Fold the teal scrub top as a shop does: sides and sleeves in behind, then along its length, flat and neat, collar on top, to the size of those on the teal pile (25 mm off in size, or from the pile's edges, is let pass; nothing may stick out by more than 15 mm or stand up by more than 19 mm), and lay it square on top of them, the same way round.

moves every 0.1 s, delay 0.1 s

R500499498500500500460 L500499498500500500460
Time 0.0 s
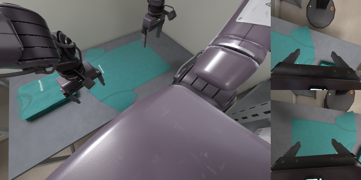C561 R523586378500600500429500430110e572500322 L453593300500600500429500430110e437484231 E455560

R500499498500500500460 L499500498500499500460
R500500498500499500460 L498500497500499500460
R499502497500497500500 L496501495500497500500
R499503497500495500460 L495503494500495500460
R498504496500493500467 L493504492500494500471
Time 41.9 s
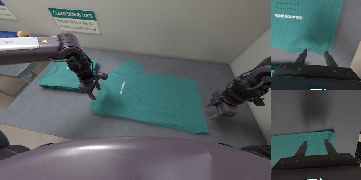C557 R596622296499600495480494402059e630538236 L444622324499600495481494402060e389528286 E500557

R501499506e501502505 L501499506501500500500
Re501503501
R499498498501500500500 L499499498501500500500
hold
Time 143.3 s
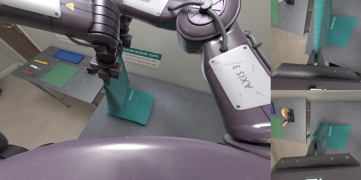C557 R477594371478598504596522481008e535524304 L466594322478597504595522480008e422496286 E500557

hold
hold
hold
hold
R500499498 L498499499
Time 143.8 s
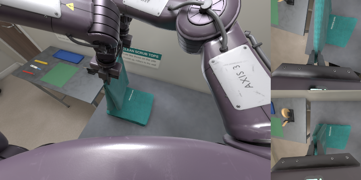C557 R477594371478598504596522481008e535524304 L466594322478597504595522480008e422496286 E500557

R498499499501500501500 L496499500501500502500
R494500499501501503500 L492499501501501503500
R491500500501502504500 L488499502501501504500
R488499501501502505500 L484499503501501504500
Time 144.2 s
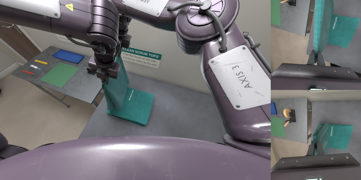C557 R474594372476597505595525480008e535525304 L463594323475597505595525479008e421496285 E500557

R485499501502502506500 L481500503502502505500
R482500502502502506500 L478500503502502506500
R482501502502502507500 L477500504502502507500
R481501502502503508500 L476500504502503508500
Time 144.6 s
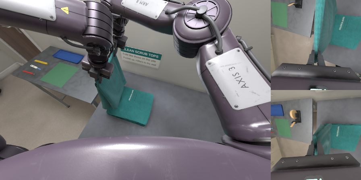C557 R466594374468595508592533478008e534527305 L454594325468595508592533477008e420495284 E500557

R481501503502503508500 L475501504502503508500
R479504503502503508500 L474504504502502508500e502499500
R478507502503502508500 L473507504503502508500
R479510501503502507500 L475510504503503508500
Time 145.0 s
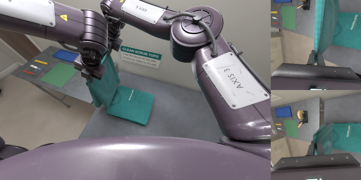C557 R457596376458590512586544475008e534531306 L442596327458590512587543475008e419495283 E500557

R482512501502502507500 L478512503502502508500
R487514500502502507500 L484514501502502507500
R494515500502502506500 L491514500502501505500
R498515498501501504500 L496515499502501504500
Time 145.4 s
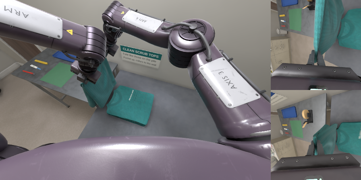C557 R449602377450585516581553474008e535537307 L434602329450585516581553474008e421497286 E500557

R500515498501501503500 L498515499501501503500
R500514497501500503500 L499514499501500503500
R500512498501500502500 L499512499501500502500
R501508498 L500508499
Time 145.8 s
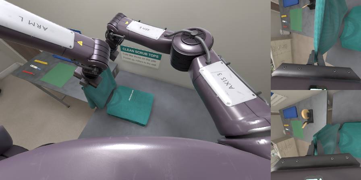C557 R448609377446582518578557474007e538542309 L432609329446582518578557474008e423500290 E500557

R501504497500500501500 L500505498500500501500
R501501497
R502500498
hold
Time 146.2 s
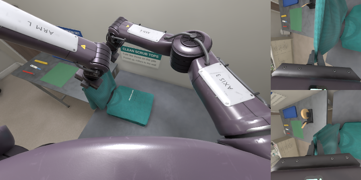C557 R448611377446582518578557474007e538544309 L432611329446582518578557474008e424502292 E500557

hold
hold
hold
hold
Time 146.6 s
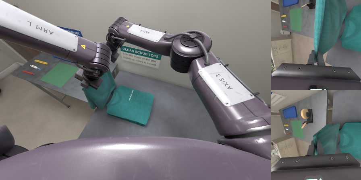C557 R448611377446582518578557474007e538544309 L432611329446582518578557474008e424502292 E500557

R501498498
hold
R502498498
hold
hold
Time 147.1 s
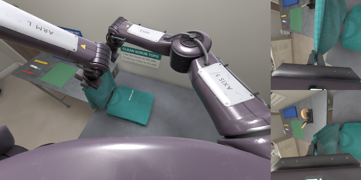C557 R448611377446582518578557474007e538544309 L432611329446582518578557474008e424502292 E500557

hold
hold
hold
hold
hold
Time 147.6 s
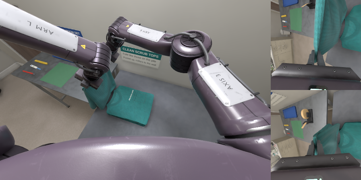C557 R448611377446582518578557474007e538544309 L432611329446582518578557474008e424502292 E500557

R502501497 L503501498
R503504497 L504504498
R505507497 L504507498501501501500
R506509498501501501500 L505509498
R505508498 L504508497e507504506
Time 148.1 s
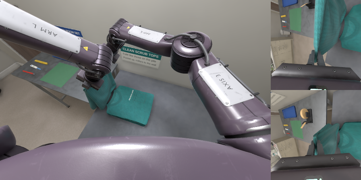C557 R448613377446582518578557474007e539545310 L433613329445582519578558474008e425503294 E500557

R504506497 L504505498
L502502498
L501500498
hold
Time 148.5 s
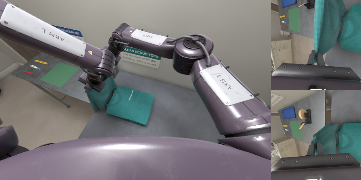C557 R449616377445582519577558474007e541547310 L433616329445582519577558474008e427504295 E500557

R502499498
R502499498500500500500
hold
B498494500
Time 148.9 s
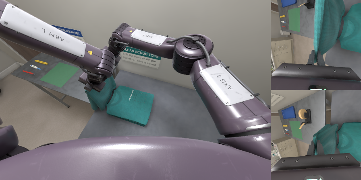C557 R449616376445582519577558474007e541547310 L434616329445582519577558474008e427504295 E500557

B494481500
B489467501
B486458500
B486459500
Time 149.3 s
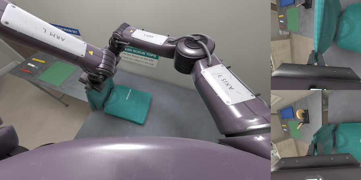C558 R451617376446582519578557474007e543546310 L435617328446582519578557474008e429504295 E500557

B489468500
B494483500
hold
hold
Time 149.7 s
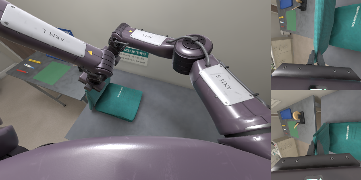C557 R448616377445581519577559474007e537547312 L432615329444581519577559474008e423505297 E500557

hold
hold
hold
hold
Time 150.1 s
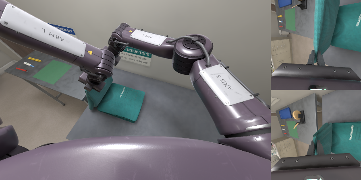C557 R450617376446582519578557474007e543547309 L434617328446582519578557474008e429504295 E500557

hold
hold
hold
hold
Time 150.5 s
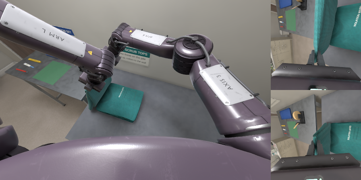C557 R449616377445582519577558474007e541547310 L433616329445581519577558474008e427504296 E500557

hold
hold
hold
hold
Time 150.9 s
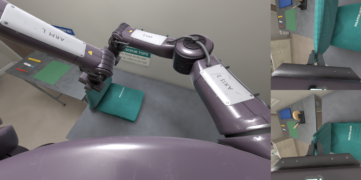C557 R450616376445582519577558474007e542547310 L434616329445582519577558474008e427504295 E500557

hold
hold
hold
hold
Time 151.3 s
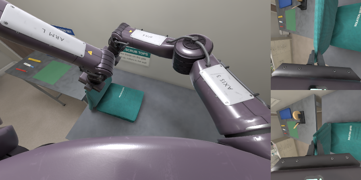C557 R449616376445582519577558474007e541547310 L434616329445582519577558474008e427504295 E500557

hold
R504499498 L504499498
R506500497 L505500497
R509502496 L508502496
R512503495 L512503495
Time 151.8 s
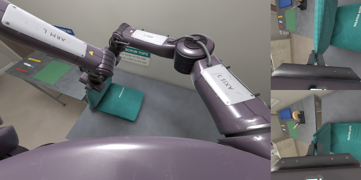C557 R450617376445582519577558474007e543547311 L434617328445582519577558474008e428505296 E500557

R516504494 L515505494
R518506493 L517506494500500500500
R520509492 L519508493
R521511492 L520510492
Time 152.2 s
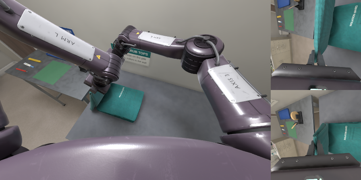C557 R456619374445582519577558474007e550548312 L440619327446582519577558474008e433507298 E500557

R521513492499500499500 L521513492500500500500
R521515492 L521516492499500499500
R521518492500500499500 L521519492
R522521492500500499500 L521521492500500499500
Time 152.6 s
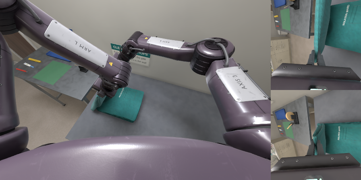C557 R465625371446582518578557473007e559550312 L449625324446582518578557474008e440512302 E500557

R521523492 L520523492500500499500
R521524492500500499500 L520524492500500499500
R521524492499500498500 L521524492500500499500e521520507
R521524492 L521524492500500498500e521520505
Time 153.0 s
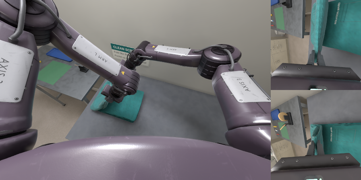C557 R474636368448583518579555473007e567555311 L457636321447583518579556473008e448521307 E500557

R520524492500500499500 L520523492
R520522492500500498500 L520522492499500498500
R520520492 L520521492
R519520493499500499500 L518520492500500499500
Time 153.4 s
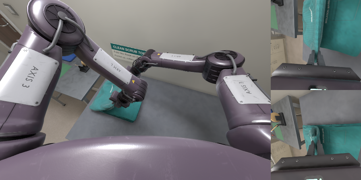C557 R482645366449584517580554473007e573559309 L465645318449584517580554473008e457529308 E500557

R518519493499500499500e504505499 L517519493500500499500
R516517493500500498500 L516517494500500498500
R514514494 L514515494
R512513494500500499500 L512514494500501499500
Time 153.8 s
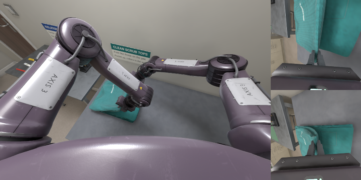C557 R491655363451586517581551472007e577561308 L474655315451586516581552473008e464538309 E500557

R510511495 L510511495
R509509496500500499500 L508508496500500499500e501512501
R506505497 L505506497e497512502
R502503498 L503504498e496511502
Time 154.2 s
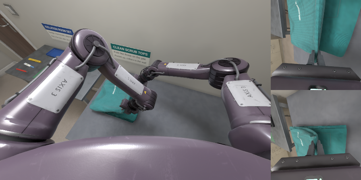C557 R495660361452586516582550472007e579564307 L479660313452586516582551473008e467543308 E500557

Le498505501
hold
hold
R500499498
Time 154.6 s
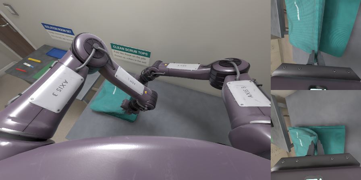C557 R496661361453587516582550472007e580564306 L480661313452586516582550473008e466545309 E500557

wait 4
R499499500
L498499499
hold
R499499499
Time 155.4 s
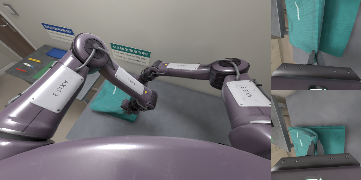C557 R496661361453587516582550472007e580564306 L480661313452586516582550473008e466545309 E500557

hold
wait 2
R501501498 L501501498499500499500
R502503498499500499500 L502503498
R505505497 L505506497500500499500
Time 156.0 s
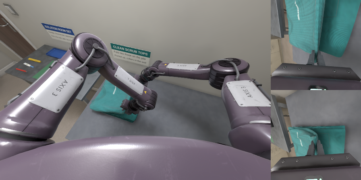C557 R496661361453587516582550472007e580564306 L480661313453587516582550472008e466545309 E500557

R507507497500500499500 L507508496500500499500
R510510496500500498500 L509510496500500498500
R511512495 L511511496499500498500e501515499
R512513495499500498500 L511513495499500498500e498521500
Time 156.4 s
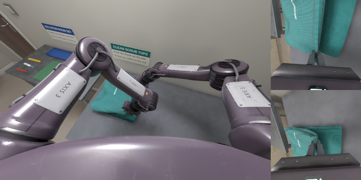C557 R499665360454588515583548472007e580565306 L483665312455588515583548472008e468548308 E500557

R512514496499500498500 L511515495499500498500e502519498
R511515495499500497500 L512515495499500497500e501519498
R512514495 L512514495499500497500e499519498
R511514495499500497500 L510514495500500497500e499518498
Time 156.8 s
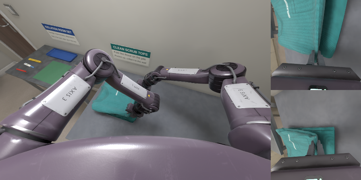C557 R505672358457589514585545471007e581568305 L489672310457589514585545471008e468558308 E500557

R511513496499500497500 L510513496500501497500e498517498
R508511496 L509512496e498516497
R508510497500500498500 L507510497499500498500e499513497
R506508497 L506508497e499508498
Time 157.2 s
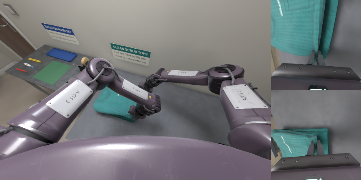C557 R509677357460590513586543471008e581569305 L493677309460590514586543471008e468565307 E500557

R504506497499500498500 L505507497499500497500
hold
hold
hold
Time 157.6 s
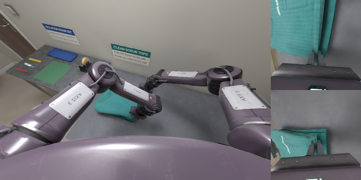C557 R510679358460591513586542471008e581570305 L494679309460591513586542471010e469567307 E500557

R504505497
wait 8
R504505497499500498536 L503504497499500497534
R505502497 L503501497
R505499497 L503498498500499497500
R503497498 L502496498
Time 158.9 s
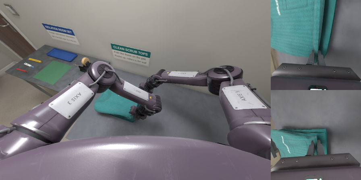C557 R510679357460591513586542471008e581570305 L494679309460591513586542470010e469567307 E500557

R501494498500500498500 L501494499500500498500
R500493498 L500494499
R500496497 L500496498500500498500
R502499497499500498500 L502499497499500498500
